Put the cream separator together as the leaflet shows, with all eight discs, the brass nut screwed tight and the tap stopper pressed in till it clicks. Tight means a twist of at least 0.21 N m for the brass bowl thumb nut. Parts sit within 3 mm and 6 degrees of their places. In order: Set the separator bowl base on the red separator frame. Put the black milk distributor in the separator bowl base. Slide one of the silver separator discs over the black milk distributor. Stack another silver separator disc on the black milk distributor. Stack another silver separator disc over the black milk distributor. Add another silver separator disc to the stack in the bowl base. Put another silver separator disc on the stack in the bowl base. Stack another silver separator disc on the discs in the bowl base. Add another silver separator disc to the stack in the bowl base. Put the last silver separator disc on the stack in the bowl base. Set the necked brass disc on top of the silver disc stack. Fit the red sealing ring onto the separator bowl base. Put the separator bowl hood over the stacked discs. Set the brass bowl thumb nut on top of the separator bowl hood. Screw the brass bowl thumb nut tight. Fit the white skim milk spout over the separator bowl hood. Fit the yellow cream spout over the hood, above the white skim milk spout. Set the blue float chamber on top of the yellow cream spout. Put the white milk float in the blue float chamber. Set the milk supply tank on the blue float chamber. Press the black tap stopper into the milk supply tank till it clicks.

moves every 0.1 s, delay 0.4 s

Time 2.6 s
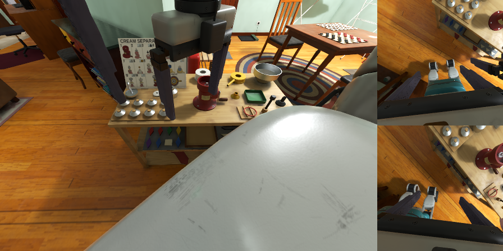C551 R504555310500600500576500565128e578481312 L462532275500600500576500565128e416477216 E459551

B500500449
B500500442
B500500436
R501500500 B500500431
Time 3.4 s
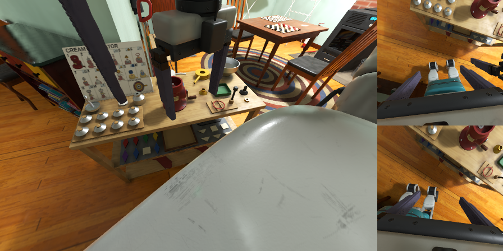C551 R504555310500600500576500565128e576481314 L462532275500600500576500565128e416477214 E459551

B500500421
B500500422
B500500425
B500500428
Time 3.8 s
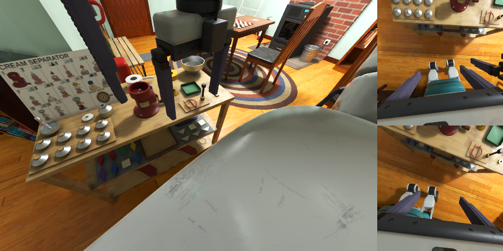C551 R504555310500600500576500565128e576481314 L462532275500600500576500565128e416477214 E459551

B500500433
B500500438
B500500444
L499500499 B500500451
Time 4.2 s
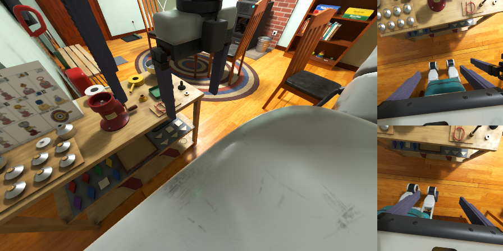C551 R504555310500600500576500565128e579481312 L462532275500600500576500565128e416477217 E459551

B500500459
B500500467
R499500500 B500500475
B500500484
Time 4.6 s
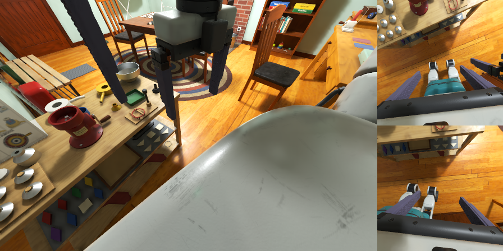C551 R504555310500600500576500565128e577481314 L462532275500600500576500565128e416477215 E459551

hold
B506500505
B519500516
R498501501 B533501527
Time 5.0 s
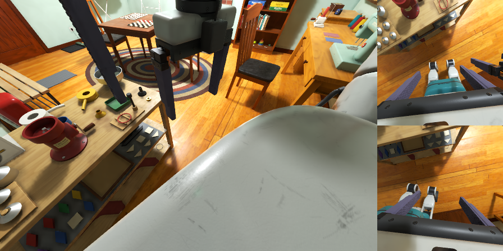C551 R504555310500600500576500565128e579481312 L462532275500600500576500565128e416477217 E459551

L497501502 B545501536
B553502543
R499500500 L499500500 B558503548
B559503549
